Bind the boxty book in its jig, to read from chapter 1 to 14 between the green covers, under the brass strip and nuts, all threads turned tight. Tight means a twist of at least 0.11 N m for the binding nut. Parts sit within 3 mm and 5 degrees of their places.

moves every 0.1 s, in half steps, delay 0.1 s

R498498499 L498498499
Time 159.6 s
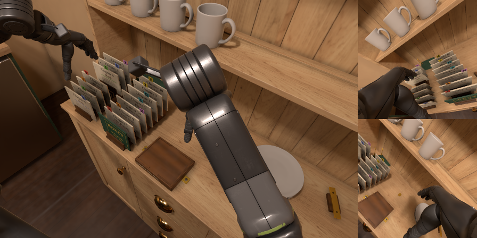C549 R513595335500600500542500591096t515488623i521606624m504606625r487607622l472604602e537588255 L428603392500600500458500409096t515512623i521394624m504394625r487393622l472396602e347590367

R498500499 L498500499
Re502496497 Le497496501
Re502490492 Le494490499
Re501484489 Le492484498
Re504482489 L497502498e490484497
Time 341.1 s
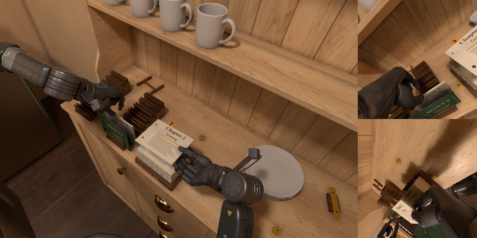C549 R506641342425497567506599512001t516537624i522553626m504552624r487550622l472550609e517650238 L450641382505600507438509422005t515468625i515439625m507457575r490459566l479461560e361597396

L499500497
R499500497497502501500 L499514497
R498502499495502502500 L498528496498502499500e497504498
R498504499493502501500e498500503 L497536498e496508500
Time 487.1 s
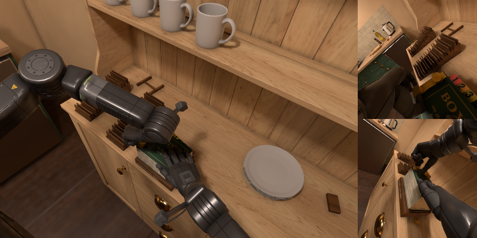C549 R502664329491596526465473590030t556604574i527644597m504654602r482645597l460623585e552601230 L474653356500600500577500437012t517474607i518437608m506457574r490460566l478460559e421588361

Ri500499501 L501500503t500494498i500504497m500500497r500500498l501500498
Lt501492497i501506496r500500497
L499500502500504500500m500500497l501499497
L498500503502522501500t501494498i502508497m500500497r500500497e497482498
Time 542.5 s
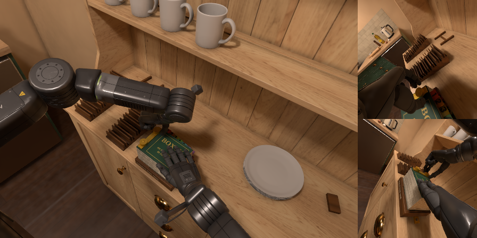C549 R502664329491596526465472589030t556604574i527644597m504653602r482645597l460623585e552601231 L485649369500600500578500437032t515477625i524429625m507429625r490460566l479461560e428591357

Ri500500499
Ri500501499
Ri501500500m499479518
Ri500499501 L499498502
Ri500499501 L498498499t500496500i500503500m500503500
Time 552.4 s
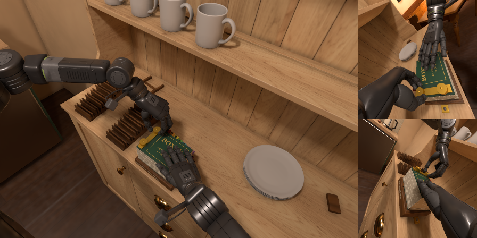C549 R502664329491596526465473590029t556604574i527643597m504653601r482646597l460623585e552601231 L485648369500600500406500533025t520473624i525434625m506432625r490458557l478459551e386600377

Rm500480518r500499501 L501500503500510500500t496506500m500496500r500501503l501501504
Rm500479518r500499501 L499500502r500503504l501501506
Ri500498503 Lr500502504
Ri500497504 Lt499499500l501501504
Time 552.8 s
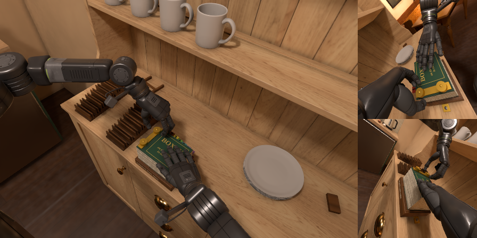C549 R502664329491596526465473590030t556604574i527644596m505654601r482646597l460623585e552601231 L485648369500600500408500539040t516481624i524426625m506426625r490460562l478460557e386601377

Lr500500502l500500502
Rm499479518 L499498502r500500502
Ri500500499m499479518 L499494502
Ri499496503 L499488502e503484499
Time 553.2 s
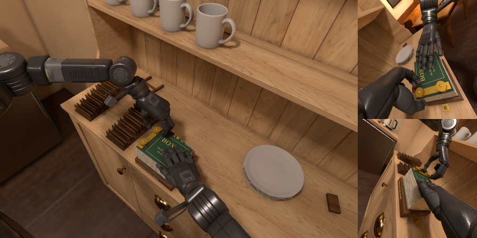C549 R502664329491596526465472590029t556604574i527643598m504653602r482645597l460623585e552601231 L485648369500600500408500539039t515481624i524426625m506426625r490460565l478461559e386600377

Ri500500498 L498484503500498500500t500497500i500501500m500502500e498484499
Ri500501498m499479518 L499476502500492500500m500501500
Ri500501497 L496474500500480500500t501487498i499505500m500505499r500499499l501500498
Ri500501497m499480518 L495480497500458500500t500499500i500500501m500500501r500499501l501500500
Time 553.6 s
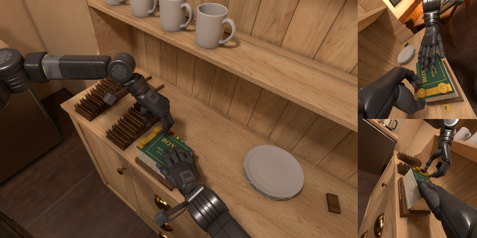C549 R502664329491596526465472589029t556604574i526643598m504653602r482645597l460623585e552601231 L484643368500600500406500533033t515476624i523428625m506428625r490460565l478461559e385596376

Ri500501497 L492492493500436500500t501490498i500505499m500505499r500499499l501500499
Ri500501496 L490498490500426500500t500505501i501500500m500500501r500500501l500500501e482440492
Rm499480517 L490498490498424499500e495438488
Ri500499498m500481517 L489498491498420499500t499506501i500498501
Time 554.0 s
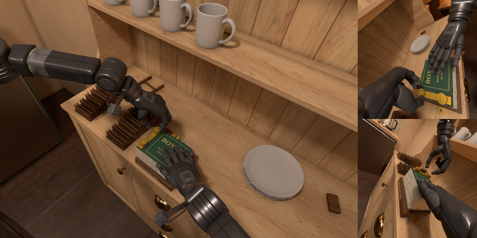C549 R502664329491596526465472589030t556604574i526644596m504654602r482645597l460623585e552602230 L482643366499600500401499485029t516475624i524430625m506430625r490460566l479461559e382585375

Ri501501499m500479518r500500499 L492496491500418500500
Ri500499502m500480517r500499500 L492500491500416500500
Ri500499503 L492498491500416500500
L490498490500416500500e558468478
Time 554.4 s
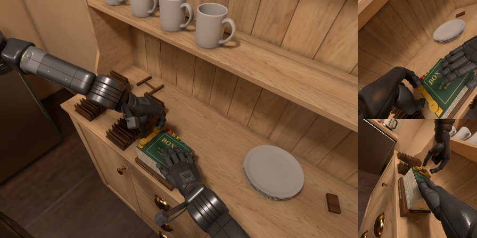C549 R502664329491596526465473590030t556604574i527643596m504654601r482645597l460623585e552601231 L481642364500600500426500433033t515477624i524429626m506430626r490460566l479461559e388578372

Ri500501500m499479518r500501500 L490500490500414500500e568472474
Ri500499501r500500501 L490502490500416500500e568480474
Ri500500501 L490504490497416501500e571490471
Ri500499501r500499501 L490504490497416501500
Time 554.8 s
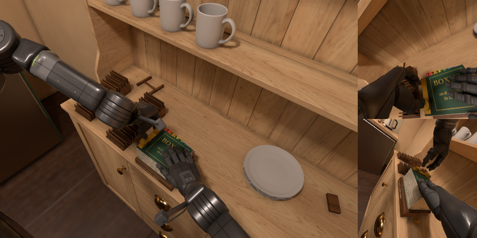C549 R502664329491596526465473590030t556604574i527644596m504654601r482645597l460623585e552601231 L478642361500600500477500403033t515477624i524429626m506430626r490460566l479461559e402574367

L490504490499416502500
Ri500500499 L490504490500416500500
Ri500499501 L490504490500416500500e560510472
L490504490499418502500e552502470
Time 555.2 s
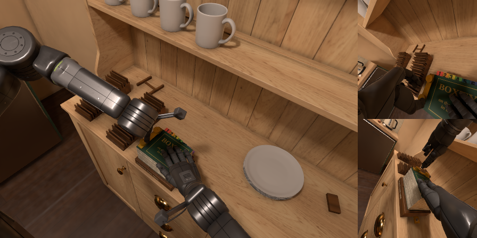C549 R502664329491596526465473590030t556604574i527644596m504654601r482645597l460623585e552601231 L476643359500600500537500407033t515477624i524429626m506430626r490460566l479461559e414575361

L492504491500422500500e546512476
L493504492500434500500e532536493
L494502494500452500500e519544504
L496502500499474502500e511534504
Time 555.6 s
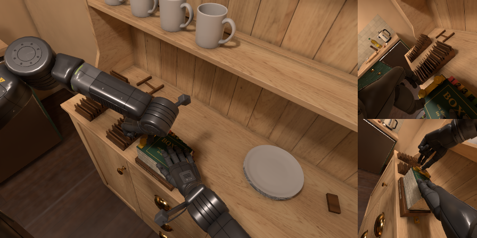C549 R502664329491596526465473590030t556604574i527644596m504654602r482645597l460623585e552601231 L475644356500600500575500434033t515477624i524429626m506430626r490460566l479461559e421581359

L496500502500490500500
Rm499479518
hold
L501500503
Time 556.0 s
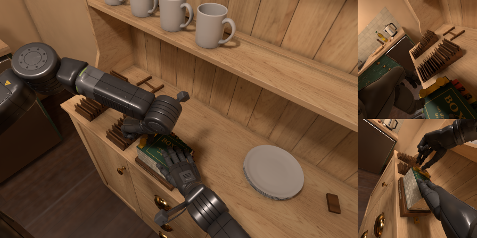C549 R502664329491596526465473590030t556604574i527644596m504654602r482645597l460623585e552601231 L475644356500600500578500438033t515477624i524429626m506430626r490460566l479461559e421582359

L501508503
L501516503
L498522503500502500500
Rm499478519 L498522503e502522505
L498516503
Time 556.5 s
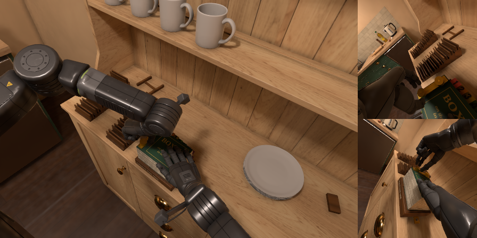C549 R502664329491596526465473590030t556604574i527644596m504654602r482645597l460623585e552601231 L475647356500600500578500437033t515477624i524429626m506430626r490460566l479461559e422585360

L501506503
Ri500499502
hold
hold
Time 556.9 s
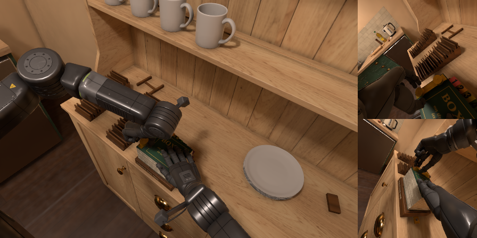C549 R502664329491596526465473589030t556604574i527644597m504654602r482645597l460623585e552602231 L475648356500600500578500437033t515477624i524429626m506430626r490460566l479461559e422586360

Ri500497503
Ri500496504 L498500503497500501500t500498500i500502500m500502500
Rm500478519 Lt500495500i500506500m500505500
Ri500499500 Lm500505500
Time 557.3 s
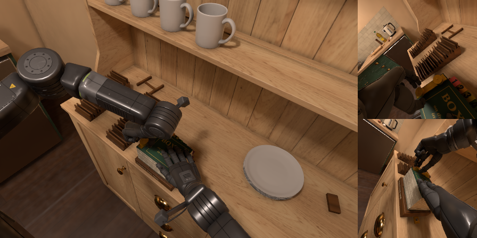C549 R502664329491596526465472589029t556604574i527643598m504653602r482645597l460623585e552601231 L475648357500600499578500437031t515476624i524430626m506430626r490460566l479461559e422586360

Lt500496500i500506500m500506500
Lt500496500i500506500m500506500
Ri500499501 Li500506500m500506500
Ri500499502 Lt500496500i500506499m500501499
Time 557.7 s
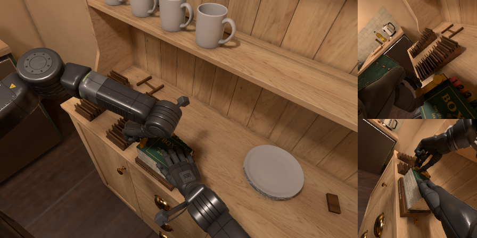C549 R502664329491596526465472590029t556604574i527643597m505653602r482645597l460623585e552602231 L475648357499600499578500437019t515471624i524437626m506437626r490460566l479461559e422586360

Rm499478518 Lt500496499i500503499m500503498
Lt501484495i499507497m500508496r500500498l500500498
Ri500499501 Lt502478492i498510496m500512495r500500497l501500497
L499500502
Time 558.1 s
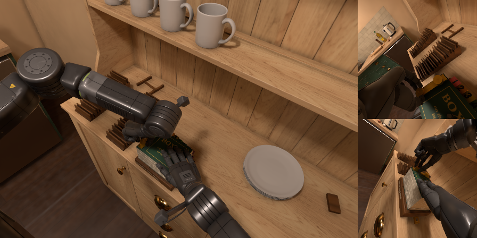C549 R502664329491596526465472589029t556604574i527643597m505653602r482645597l460623585e552602231 L475648357499600499578500437016t515470624i524439625m506437625r490460565l478461559e422586360

Li498511496m499512495r500500497l501499497
Rm499479518 Lr500500497
L499500502500512500500l500500498
L499500502500528500500r500500497l500500498e493482501
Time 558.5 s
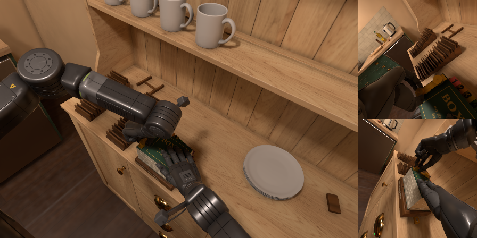C549 R502664329491596526465472589029t556604574i527643597m505653602r482645597l460623585e552602231 L475648357499600499576500435015t516469624i524440625m506438625r490460561l479460555e421586360

Ri500500501 L497500501500538500500e489468499
L499498502501538498500t500478492i498512496m500512495r500499497l500499498e487456495
L499500502500526500500t499475491i497514495m500512495l500499498
Ri499498502 Lt498473489i497516494m500513494r500499498
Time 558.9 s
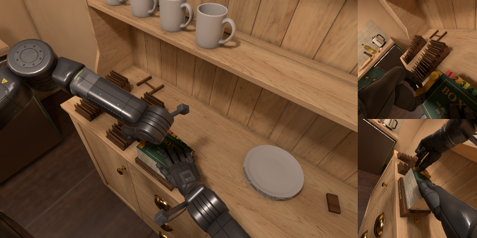C549 R502664329491596526465473590030t556604574i527644597m504653602r482645597l460623585e552601231 L475648356499600500558500419015t519469624i524439625m506439625r490459558l478459552e419580360

Ri499497503 Lt497471488m499514494r500499499l500499498
Lr500499499
Ri500499500 L499500502498502499500
Ri500500499 L499500502498514499500
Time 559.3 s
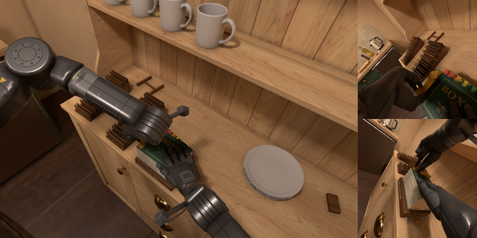C549 R502664329491596526465473589029t556604574i526643597m504653602r482645597l460623585e552601231 L475648356499600500557500418014t519469624i524439625m505439625r490458557l478458551e419580360

L499500502500528500500t497472488r499499499
Ri500499501 L497500501500536500500
Ri500500501 L497500501500538500500
Ri500499501 L496500502498528499500t495473488r500499500e484486505
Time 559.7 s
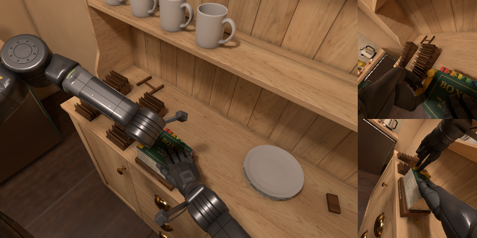C549 R502664329491596526465473589030t556604574i527644596m504653602r482645597l460623585e552601231 L475648356499600500538500407013t519468624i525440625m505439625r490458556l478458551e415578362

hold
Ri500500501
L496500502500500500500t493473488
Rm499479519
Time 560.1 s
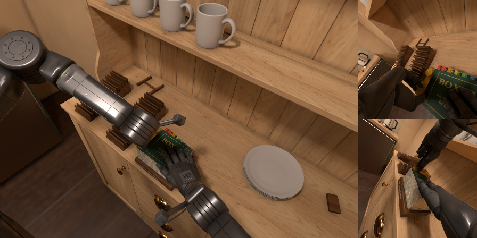C549 R502664329491596526465473590030t556604574i527644596m504653602r482645597l460623585e552601231 L475648356500600499533500405013t519468624i525440625m505439625r490457556l478458551e414577362

Ri501500500 L496500502500512500500
Ri500499500 L496500502500528500500
Rm499479518 L496500502500538500500t492473488
Rm499478519 L496500502498538499500
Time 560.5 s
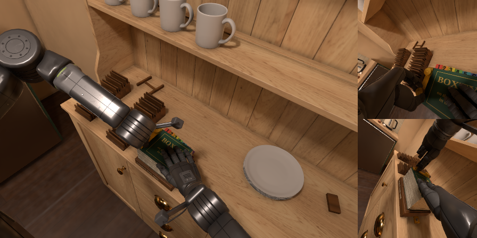C549 R502664329491596526465473589030t556604574i526643597m504654602r482645597l460623585e552601231 L475648356499600500517500402013t518468624i525439625m504440625r490457556l478458551e412576363

Ri501500499 L498500503498528499500
Rm500480517
Ri501501498
Ri501501498
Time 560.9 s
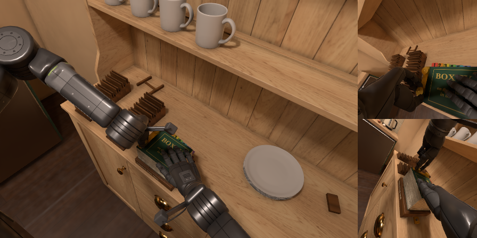C549 R502664329491596526465472590029t556604574i526643598m504653602r482645597l460623585e552601231 L474648356499600500506500400013t515468623i525438625m504440625r490457556l478458551e409576365

Ri501501498 L500500504500502500500
Ri501501497 L500500504500514500500t497473489i496518493
Ri501501497 L500500504498528499500
Ri501502496 L500500504498526499500
Ri501503495
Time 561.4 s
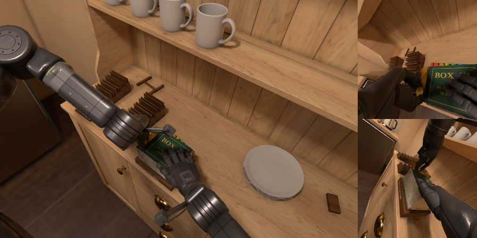C549 R502664329491596526465473590029t556604574i527643598m504653602r482645597l460623585e552601231 L474648356499600499495499400014t516469624i525438626m504441625r490457556l478458551e406576366

Ri501503494m500480517
Ri501504493
Ri501504492
Ri500502497 L501500503500504500500t494472488m501510494
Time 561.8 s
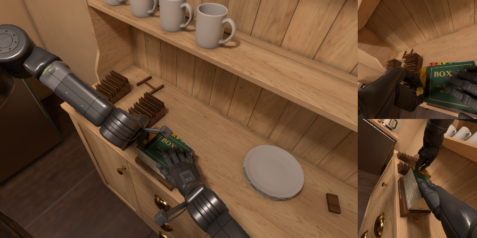C549 R502664329491596526465473590031t556604574i527645595m504654601r482645597l460623585e552601231 L474648356499600500492500400014t516469624i525438626m504442625r490457556l478458551e406576366

Ri500500499 L499500502500506500500t497476491i497516494m501509495
L499500502498514499500t497490497i498507498m501504498
Ri500501499 L498500503498522499500t500501500i499500500m500499500
Ri499500500 L499500502498526499500t499501500i500499500
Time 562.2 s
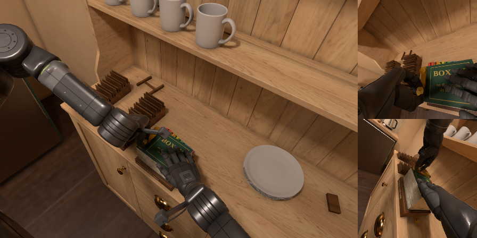C549 R502664329491596526465473590030t556604574i527644596m504654602r482645597l460623585e552601231 L474648356499600500484499401015t518470624i524437626m505442625r490457556l478458551e404576367

L501500503500528500500t498502500i500499500m500497500
Ri500501499m500479518 L501500503500528500500t499502499i500499499m500497500e474496509
Ri500499500 L501500503498526499500t499504500i500497499m500494500
L499500502498522499500t499509500i500491499m500487500r500500503l500501501
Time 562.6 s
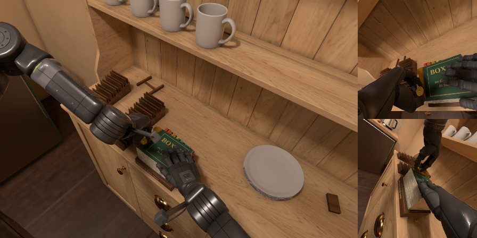C549 R502664329491596526465473590030t556604574i527645596m505654602r482645597l460623585e552601231 L474648356499600500466499406022t516473624i525434625m504437625r490457556l478458551e399575369

Ri500499501 L498500503500518500500i499491500m501486500r500502506l501502505
L498500503500510500500i499494500m502492500r500501504l500502504
Rr500499501 L498500503500504500500r500502506l501502506
L499500502
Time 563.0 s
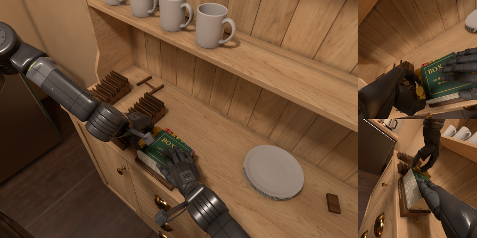C549 R502664329491596526465473590030t556604574i526644596m504654602r482645597l460623585e552601231 L474648356499600500458499409039t515480624i524426625m506425625r490458561l478461555e397576369

Lr500502503l501500504
Lr500500502l500500502
R498506499m499478518 L499498502r500500502
R499490502i501499501 L501494503l500500501
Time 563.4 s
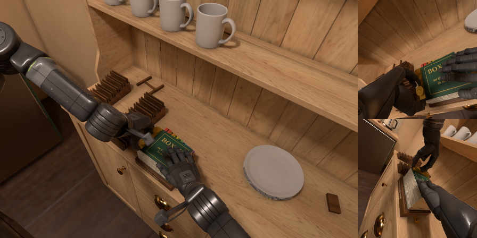C549 R502664329491596525465473590030t556604574i526644596m504653603r482645598l460623585e552601231 L474648356499600500458499409040t515481624i524426625m506426625r490460565l478461559e397576369

R498470503i500499501 L501488503
R499452502m499482514 L499484502
R499440493489502499500m499486510r500501499 L496472500
R500432484490506497500m500497502 L491458500500498500500e485474494
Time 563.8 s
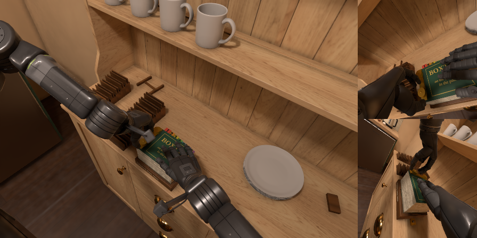C549 R502655329492598520465478591019t556604574i527643597m504633618r482644598l460623585e552596231 L474645357499600499458499409040t515481624i524426625m506426625r490460566l478461560e396574369

R501426466487510495500m500515489 L468450512500490500500e466466495
R504422449484514496500m501519485 L438450525500480500500
R506422441482516495500m500516486 L416452535500472500500
R506428444482516495500 L407452539500468500500
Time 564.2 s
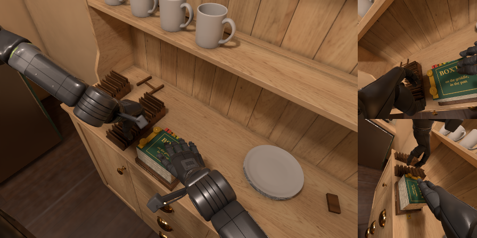C549 R504640320496599511474488596028t555604574i527643597m504650605r482645597l460623585e550592223 L464635361500600499469499405040t515481624i524426625m506426625r490460566l478461560e385568369

R505442455486512497500m500503497 L408452540500468500500
R503460470490508497500 L415456537500470500500e424482492
R502478485e495488493 L432464531500476500500e439484491
R500492496 L454476520499484502500
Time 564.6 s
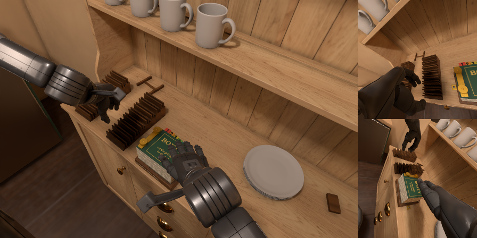C549 R505631312499600504480496598029t556604574i527643597m504653602r482645597l460623585e549590218 L447626369501600499490499401040t515481624i524426625m506426625r490460566l478461560e369565368

L475488511
L491496504
hold
hold
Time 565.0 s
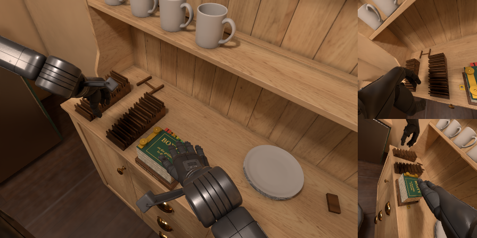C549 R505631312499600504479496598029t556604574i527643597m504653602r482645597l460623585e549589218 L444625370500600499493499400040t515481624i524426625m506426625r490460566l478461560e367565367

hold
hold
hold
L498498499
